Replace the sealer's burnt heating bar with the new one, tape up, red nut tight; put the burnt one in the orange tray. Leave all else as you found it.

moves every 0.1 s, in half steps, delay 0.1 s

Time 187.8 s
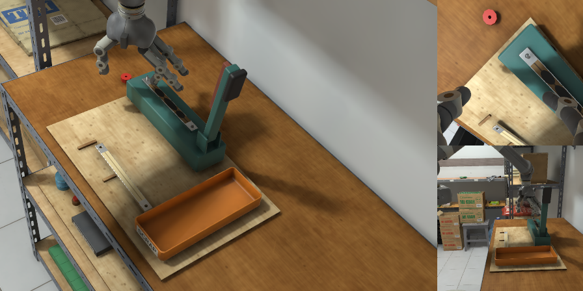C546 R474739529500600501596500473098t500433676i530624657m500554678r470625657e404608495

R512500428500550500500t500509500m500488491
R516502439498560501500t500510500m500487485
R522502454498570501500t500510500m500488486
R525504476498572501500t500510500m500489491
R529504492500572500500t500511494m500491496e491538529
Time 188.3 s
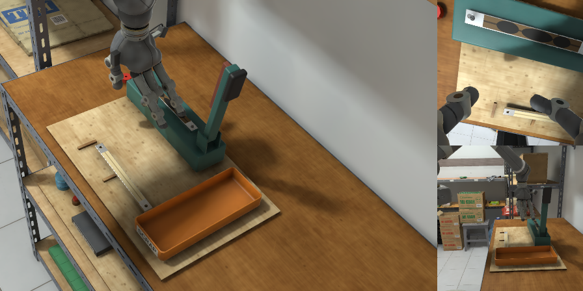C546 R478740512500600500564500424065t500445676i530624657m500534662r470625657e403610496

R531504504499572498500t500512489m500497499
R530504512499572498500t500512485m500497500
R530504519500574500500t500513486m500498500
R533504522500574500500t500510491
R534504524500572500500t500507496
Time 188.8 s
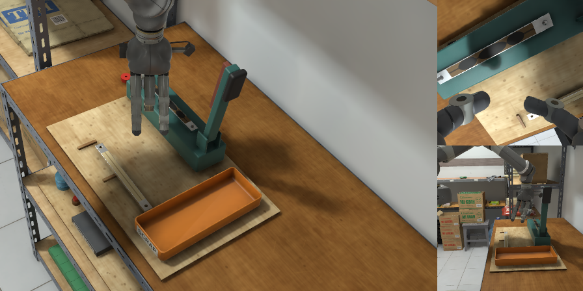C546 R487741515500600500498500400039t500465660i530624657m500527660r470625657e402623504

R532504524500572500500t500501503m500496499
R532504524500572500500t500503502i500495504m500485493r500495504
R532504524502572499500t500500501i500501500m500501500r500500501
R529504521502566499500t500503499
R521504518500554500500
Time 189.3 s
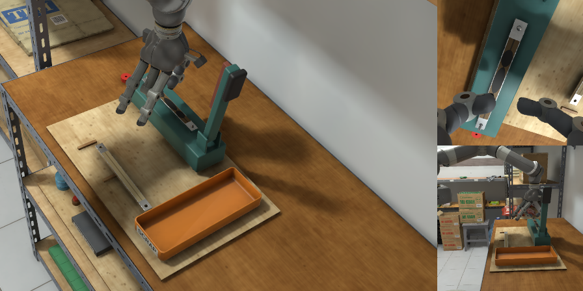C546 R496742522499600500433500425028t500469659i530623658m500521658r470623658e406637509

R512502510499530498500r500501499
Rt500501499
R499498498502500499500
hold
R500504500
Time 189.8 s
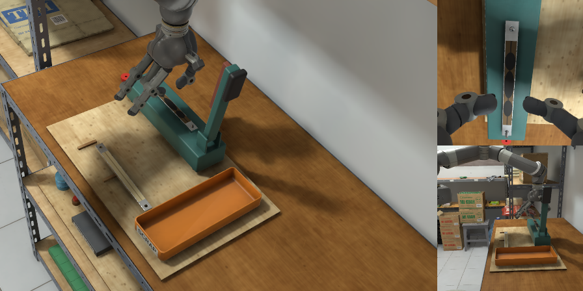C546 R498742524500600500420500440032t500471658i530625656m500527660r470625657e406639509

R497522503
R496542506
R496550506e501536508
R497548503e503536508
R498536501
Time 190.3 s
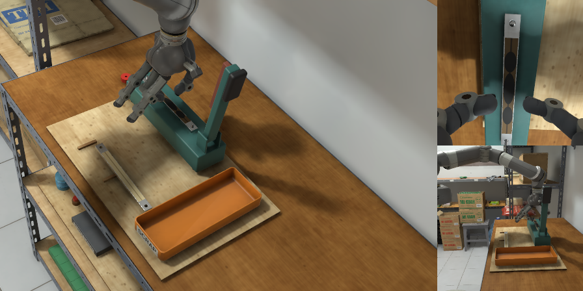C546 R497751525500600500420500440032t500471658i530625656m500527660r470625657e407646511

R500524500
R500510500
hold
Rm500500501
hold
Rt500504501m500496501
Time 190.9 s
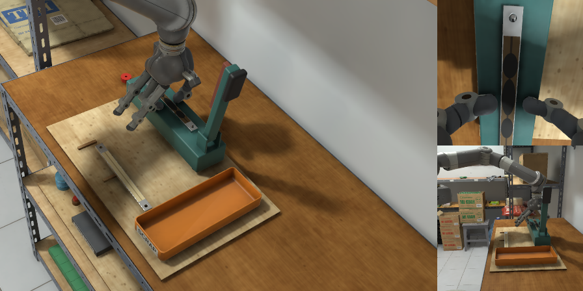C546 R497755525500600500420500440032t500472658i530625656m500526660r470625657e407648511

hold
Rt500504500m500495500
Rt500504500m500495500
Rm500495500
Rt500503500m500495500
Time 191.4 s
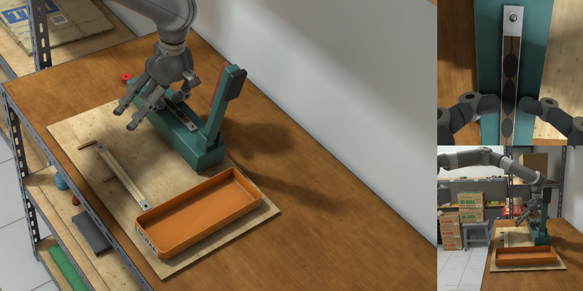C546 R497755525500600500420500440020t500476658i530625656m500520660r470625657e407648511

Rt500503500m500495500
Rt500504500m500495500
Rt500500499i500499501m500499499r500500501
Rt500502498i500495504m500496497r500496504
Rt500504497i500493506m500492495r500493506
Ri500493506r500491508
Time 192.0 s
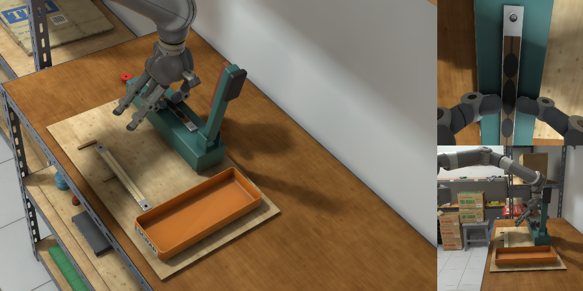C546 R497756525500600500420500440016t500478657i530622659m500517659r470623658e407648511

Rt500505498i500492506m500491497r500492507
R500494500i500492506r500492506
R500486500i500492506m500493498r500492506
R500482500i500492505r500496503
R500480500t500506498i500492505m500493497
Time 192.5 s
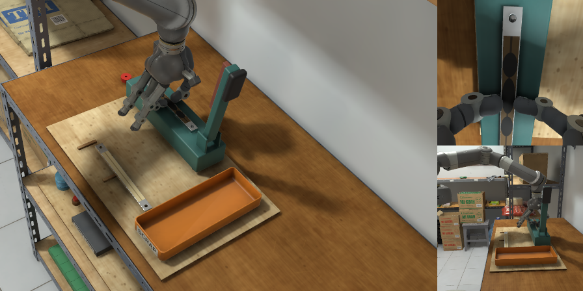C546 R497754525500600500420500440013t500479657i530611668m500515659r470609670e406647511

R500480500i500492505m500491496
R500482500t500507498i500492505r500499500
R500482500
R499480498
R495470493500498500500m500490495r500495503
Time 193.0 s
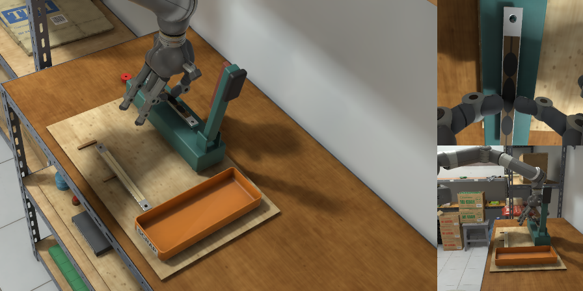C546 R497749525500600500420500440012t500480658i530600674m500515660r470608670e406643510

R489462483500492500500t500507496r500493504
R471472455500482500500
R455488429498470501500
R446496415498464501500r500496502
R446498409500462500500e472448482
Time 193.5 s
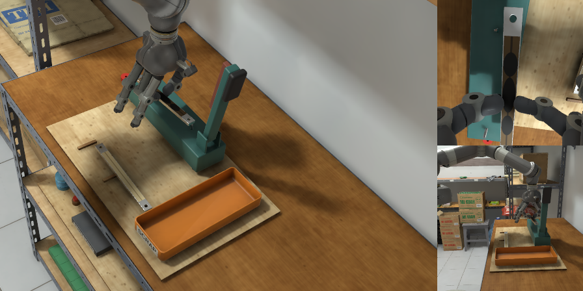C546 R489742513500600500432500426012t500480658i530599675m500515660r470601674e399630507

R456500403498456501500
R476502400498450501500
R504504399499446503500r500498501
R528508401499444503500
R548508408498444501500
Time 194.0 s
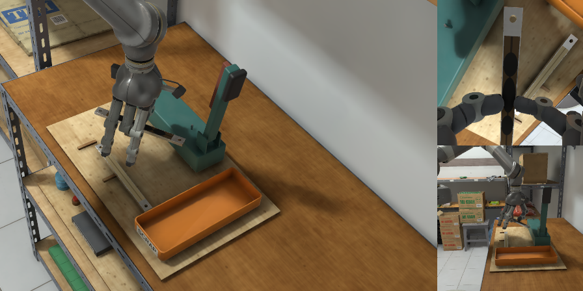C546 R483743485500600501473501404012t500480658i530599675m500515660r470598675e407616499

R558508415498444501500
R564510417500444500500
R565510417500444500500
R565510417499444498500
R565512421499446498500e582502451
